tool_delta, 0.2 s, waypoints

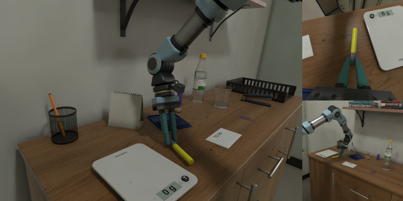R 76 301 543, 17 91 -38, -91 0 -41, 15. Camera 324, 1 30 95, 100 -5 0

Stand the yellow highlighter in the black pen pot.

R509511469501493497485
